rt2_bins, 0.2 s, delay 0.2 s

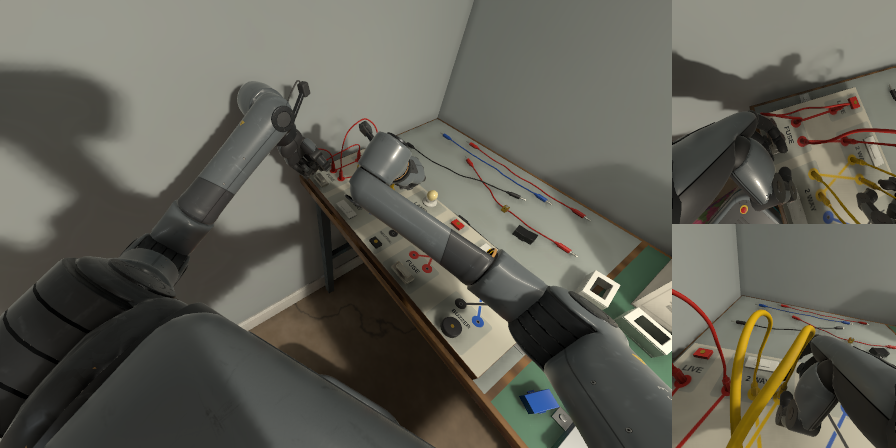R 633 123 874, 25 34 -91, 74 -67 -4, 5, tips 13 30 106, 25 58 109, 6 45 64, -14 43 56. L 559 281 902, 9 -79 -60, -37 -59 72, 9, tips 17 -28 108, 26 -65 109, 6 -43 75, -13 -40 67. Base. Head 28 52. Camera 131 16 1332, 53 30 -79, 47 -88 -2

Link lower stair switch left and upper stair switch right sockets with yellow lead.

0 127 128 131 112 137 128 242 129 128 128 128 128 128 128 127 131 128 127 131 128 128 128 128 128 128 231 128 128 128 128 128 128 128 128 128 128 128 128 128 128 128 128 128
